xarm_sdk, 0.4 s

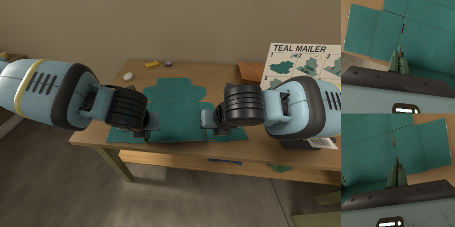R 498 -142 71, 44 1 -90, 1 -100 -1, 2. L 492 88 68, 45 1 -89, 4 -100 1, 3. Base. Head 0 48. Camera 226 0 437, 67 0 -74, 0 -100 0
right.set_servo_cartesian([498.0, -142.4, 70.9, -179.3, -26.0, 0.3])
right.set_gripper_position(18)
left.set_servo_cartesian([491.8, 88.0, 68.3, 179.4, -26.6, 2.5])
left.set_gripper_position(20)
base.move(0.0, 0.0, 0.0)
head.move(0.1, 47.9)

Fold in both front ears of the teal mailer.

right.set_servo_cartesian([500.9, -100.6, 73.5, -179.0, -26.1, -0.2])
right.set_gripper_position(28)
left.set_servo_cartesian([495.1, 128.7, 70.8, 179.3, -26.5, 2.8])
left.set_gripper_position(36)
base.move(-0.1, 0.0, 0.0)
